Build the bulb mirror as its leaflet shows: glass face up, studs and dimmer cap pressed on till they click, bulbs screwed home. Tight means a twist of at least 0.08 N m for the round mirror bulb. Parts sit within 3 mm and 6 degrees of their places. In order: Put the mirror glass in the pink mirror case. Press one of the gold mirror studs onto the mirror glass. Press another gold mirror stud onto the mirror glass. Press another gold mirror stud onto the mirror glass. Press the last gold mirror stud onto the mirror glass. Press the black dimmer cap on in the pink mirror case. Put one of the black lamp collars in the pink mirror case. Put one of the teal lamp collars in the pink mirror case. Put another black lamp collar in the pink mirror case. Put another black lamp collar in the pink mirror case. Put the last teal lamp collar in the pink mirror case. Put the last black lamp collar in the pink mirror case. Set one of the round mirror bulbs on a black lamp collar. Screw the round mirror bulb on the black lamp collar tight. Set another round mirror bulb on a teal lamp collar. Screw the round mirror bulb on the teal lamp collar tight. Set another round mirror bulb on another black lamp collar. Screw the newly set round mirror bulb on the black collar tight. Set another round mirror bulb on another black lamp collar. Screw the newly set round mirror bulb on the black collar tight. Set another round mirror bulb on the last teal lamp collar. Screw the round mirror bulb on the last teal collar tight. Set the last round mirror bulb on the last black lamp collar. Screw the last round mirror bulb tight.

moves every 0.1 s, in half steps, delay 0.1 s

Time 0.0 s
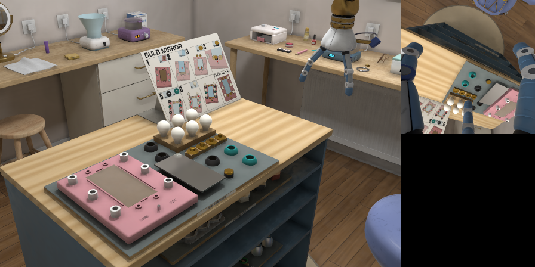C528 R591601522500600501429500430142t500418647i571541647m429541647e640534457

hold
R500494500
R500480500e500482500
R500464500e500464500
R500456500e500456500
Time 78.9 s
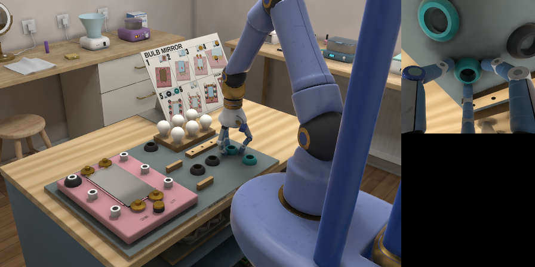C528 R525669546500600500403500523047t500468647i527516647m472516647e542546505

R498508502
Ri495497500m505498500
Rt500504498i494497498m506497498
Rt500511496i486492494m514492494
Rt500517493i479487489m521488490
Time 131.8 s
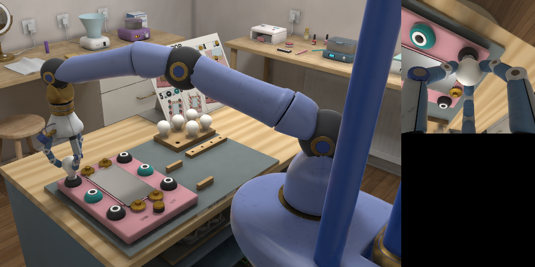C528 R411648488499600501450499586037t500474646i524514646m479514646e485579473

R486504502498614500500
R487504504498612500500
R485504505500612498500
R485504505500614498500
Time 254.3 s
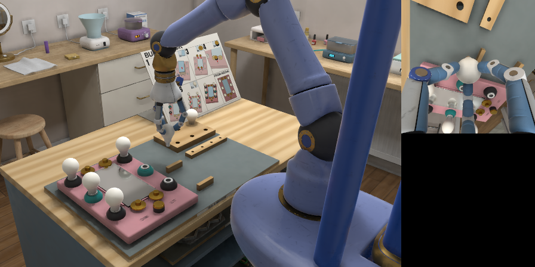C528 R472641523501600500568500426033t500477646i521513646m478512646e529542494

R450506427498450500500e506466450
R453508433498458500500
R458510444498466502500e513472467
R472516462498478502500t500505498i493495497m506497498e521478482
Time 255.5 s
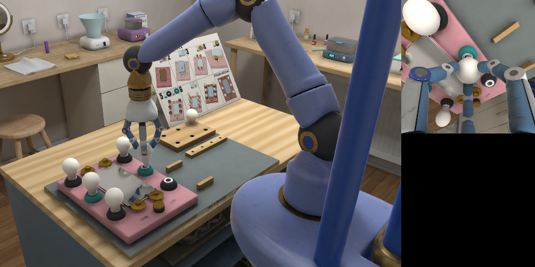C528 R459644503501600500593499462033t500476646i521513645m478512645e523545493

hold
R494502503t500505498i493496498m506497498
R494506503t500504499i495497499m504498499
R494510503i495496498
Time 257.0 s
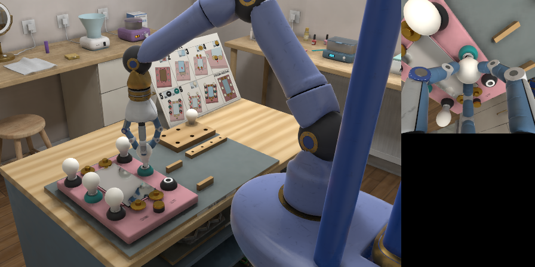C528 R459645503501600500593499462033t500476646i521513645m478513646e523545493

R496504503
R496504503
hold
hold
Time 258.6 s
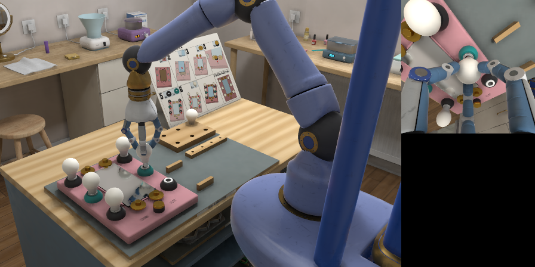C528 R459645503501600500593499462033t500476646i521513645m478512645e523545493

R496504503
hold
R494506503
Ri492494496m509497497
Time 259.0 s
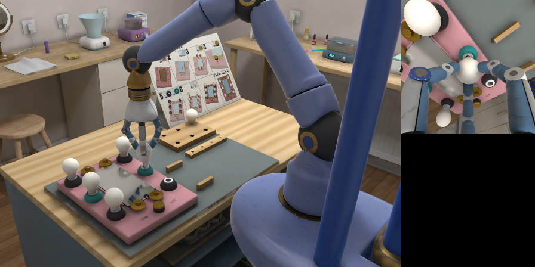C528 R459645503501600500593499462033t500476646i521513646m478512645e523545493

hold
hold
R494500503
R494494503
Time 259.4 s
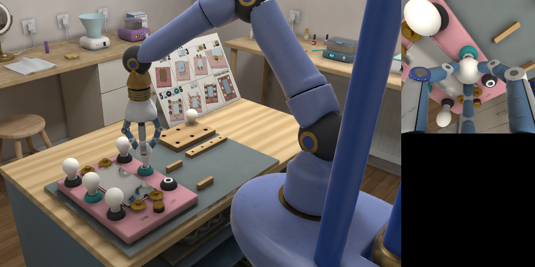C528 R459644503501600500593499462033t500476646i521513645m478513645e523545493

Ri493495498m506498498
Rt499504499i495496499m505499499
hold
Ri494496498
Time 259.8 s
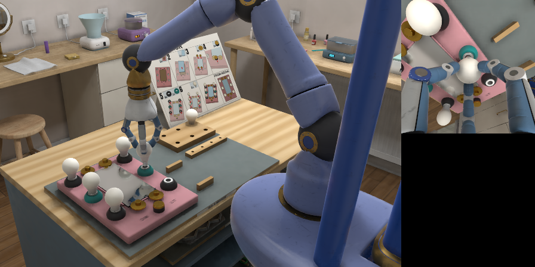C528 R459644503501600500593499462034t500476646i522513646m479514646e523545493

R494500503m504497498
hold
R492500501
hold
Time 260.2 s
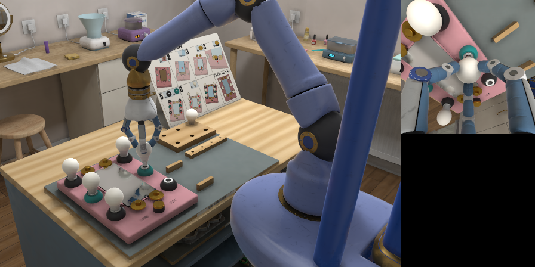C528 R459643503501600500593499462034t500476646i522513646m478513645e523545493

R492500501
hold
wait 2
R496502503i493497497
R496504503
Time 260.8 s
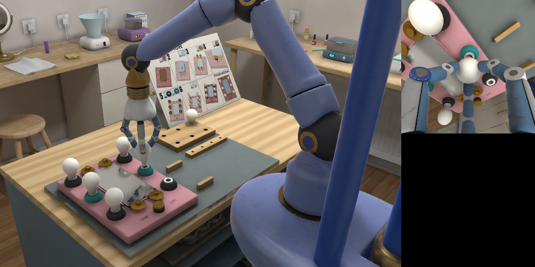C528 R459643503501600500593499462034t500476646i522513646m478513645e523545493

R496508501
R496510501
R496510503
R496508503
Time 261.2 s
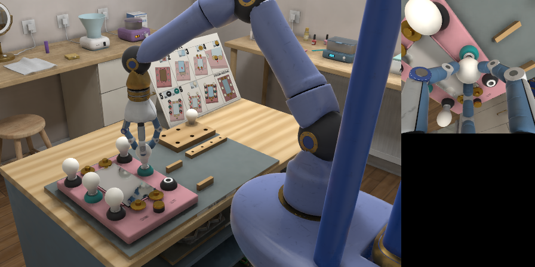C528 R459645503501600500593499462034t500476646i521513646m478513646e523545493

R494508503
R494510503
R494508503
hold
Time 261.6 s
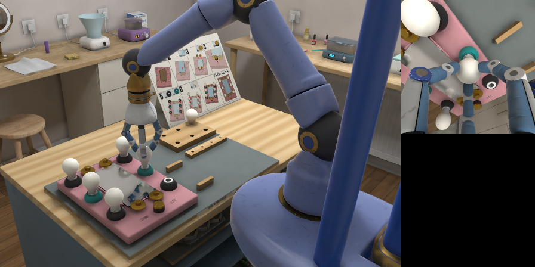C528 R459646503501600500593499462034t500477646i521514646m478513645e522546494

R496504503t499505498i492495497m506496498
hold
R494504503
Rm506497498
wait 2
R494504501500548500500t499506498i491495497m507496498
R494504501500596500500t499506497i491494496m508496497
R496504501502612500500
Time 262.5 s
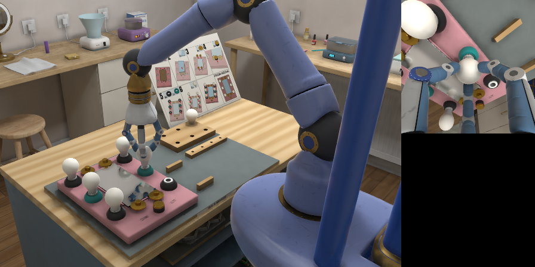C528 R459647503500600500581500441033t500477646i521513646m478513645e521545491

R496504501502614500500m507496498
R496504501500616500500i490495496
R496504501500614500500
R496504501500614500500
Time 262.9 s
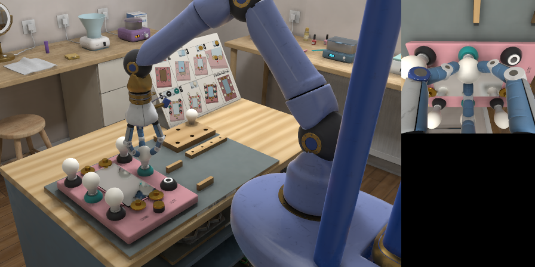C528 R459647503500600500518500402033t500476645i522512646m479513645e520543487

R496504501500614500500
R496504501500614498500
R496504499500612498500
R494504499500612498500
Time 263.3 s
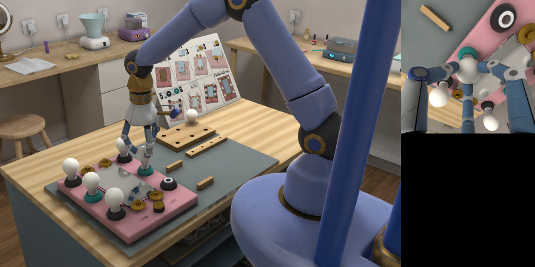C528 R459647502500600500437500423033t500476645i521512646m478512646e517542481

R494504499500612500500
R494504499500614500500
R494504499500614498500
R494504499500612498500
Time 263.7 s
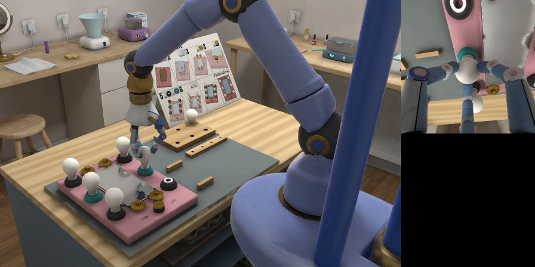C528 R459647502500600500400500509033t500476645i520512645m478512646e513542474

R494504499500612500500
R492504501500612500500
R492504501500612498500
R492504501500612498500e513474445
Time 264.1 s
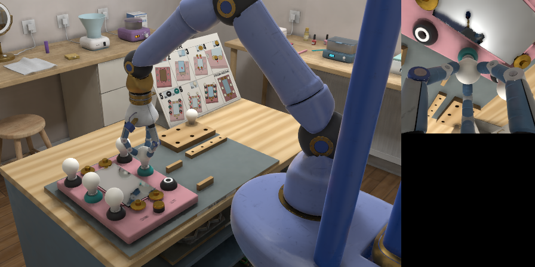C528 R459647502500600500433500574033t500476645i520513645m477512646e511542471

R492504501500614500500
R492504501502614500500
R492504503502612500500
R492504503500612500500
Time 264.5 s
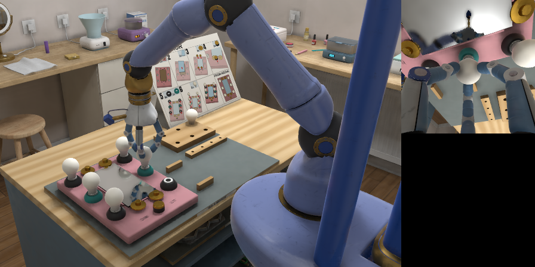C528 R459647502500600500524500597033t500477645i520513645m477513646e506544463

R492504503500614500500
R493504505502614500500t499505498i492495496m509495496
R495504505502612500500
R495504505502612500500
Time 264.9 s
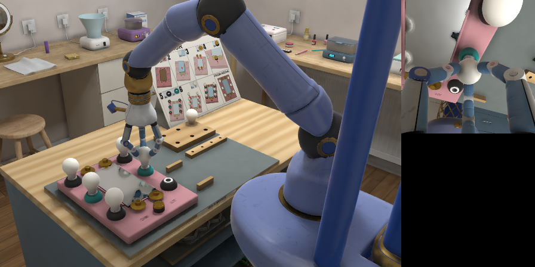C528 R459647502500600500589500545033t500477645i521513645m478514646e503546458

R495504505502614500500
R495504505502614500500
R495504505502604500500
R494504503500564500500
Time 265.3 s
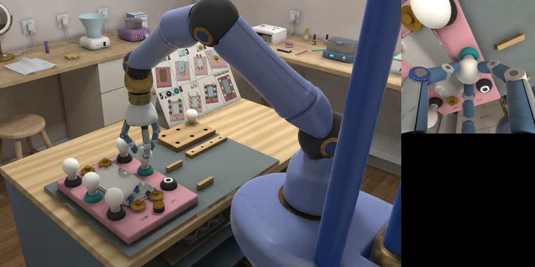C528 R459647503500600500593500463033t500477645i521513645m478514645e499549452

R494502503500522500500
hold
Rt499505499m508493497
Rt500503499i494498498m505496498
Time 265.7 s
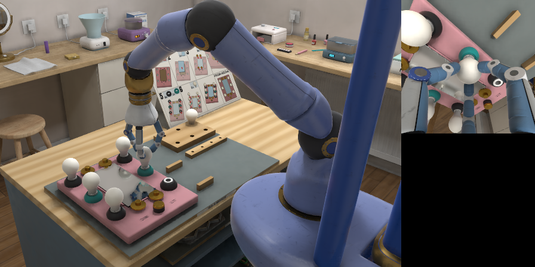C528 R459647503500600500584500446033t500477645i521513645m479514645e499550451

R494504503502504500500t500501500i498499500m502499500
R495504505502506500500t500500499i501500500m500501500
R495502505500504498500t500499500i501500500m499501500
R495504505500500498500t500498500i501501500m498501500
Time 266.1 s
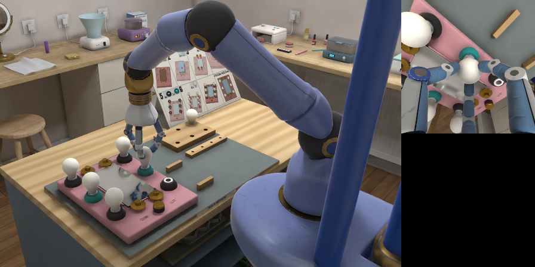C528 R459647503500600500583500444035t500476645i523513646m478515646e499550451

R496504503500488500500t500497500i502501500m497501500
R496504501500468500500t500493500i505503500m494502500
R496504501500434500500t500492501i507504500m494502500
R494504503500406500500t500493501i505503500
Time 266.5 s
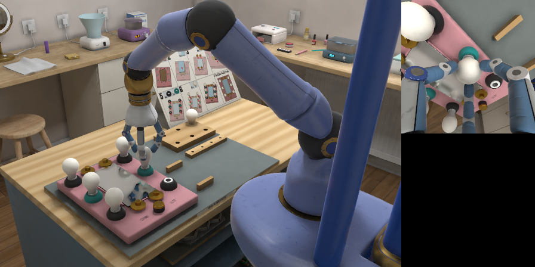C528 R459648502500600500591500459043t500471645i526515646m474516646e499549452

R497504505500392500500i503502501m497501501
R497506505500388500500t500498501
R494504503500388500500
R494504503498390500500
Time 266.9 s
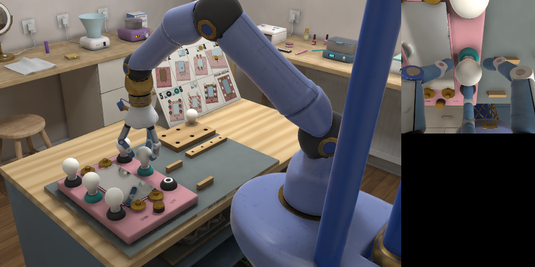C528 R459649502500600500587499549054t500466646i530518647m470518647e503546459

R494506503498390500500t500499500
R497506505500390500500
R497504505500390500500
R496504503498388500500e544462499
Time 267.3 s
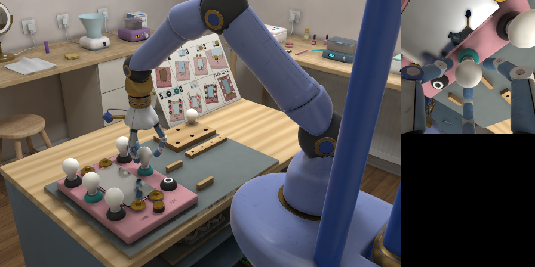C528 R459649502500600500532499595054t500465647i530518647m470518647e506544463

R496504503498388500500
R496502503498390500500
R496502503500390500500
R495502505500390500500
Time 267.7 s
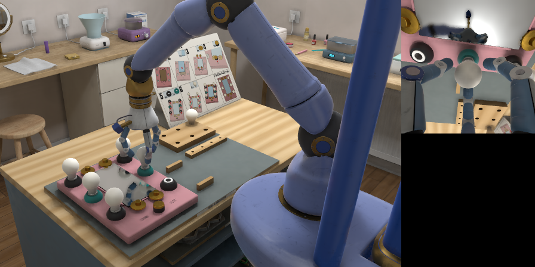C528 R459650502500600500449500586054t500465646i530518647m470518647e509543469

R494502503498390498500
R496502503498388498500
R496502503500388500500
R496502503498390500500
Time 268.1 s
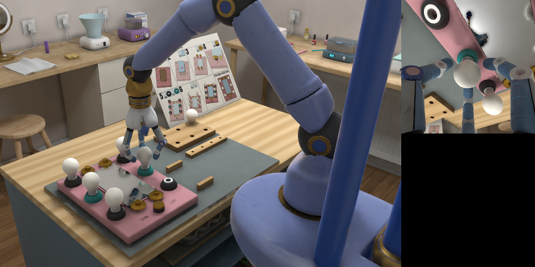C528 R459650502500600500402500518054t500465646i530518647m470518647e512543475

R496502503498390500500
R494502503498390500500
R496502503500390500500
R496502503500390500500
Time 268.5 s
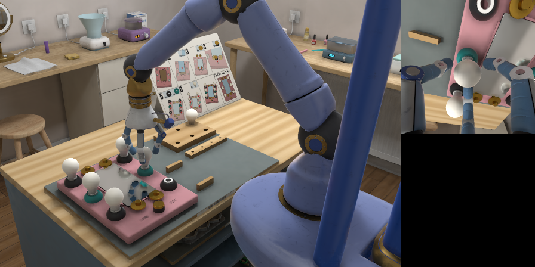C528 R459650502500600500428500431054t500465646i530518647m470518647e516543482

R494502501498388500500
R494502503498388500500
R496502503498390500500
R496502503498390500500e539472494
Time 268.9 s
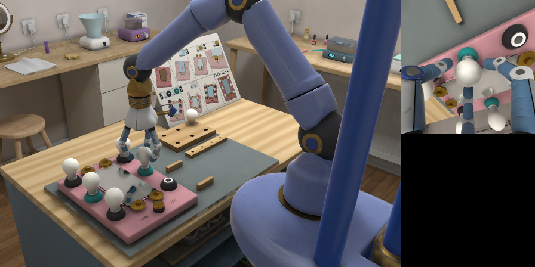C528 R459650502500600500494500400054t500465646i530518647m470518647e518544486

R494502503500390500500
R494502501500388500500
R496502501498388500500
R496502503498398500500
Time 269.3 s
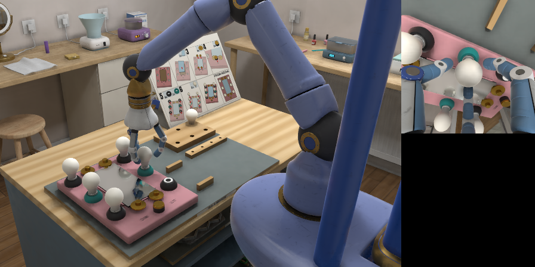C528 R459650502501600500578500438054t500465646i530518647m470518647e521546493

R494502503498436502500
hold
hold
hold
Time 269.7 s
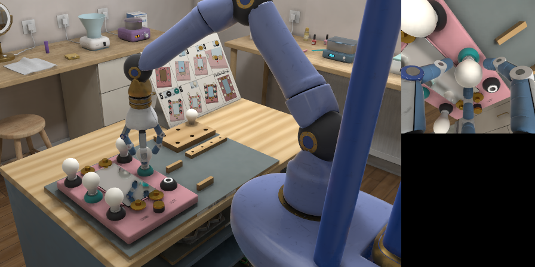C528 R459650502500600500593500463054t500465646i530518647m470518647e522547495

R494500503500504500500t500505500i495497500m504497500
R494500503500506500500
Rt500505500i495497500m504497500
Rt500505500i495497500m505497500
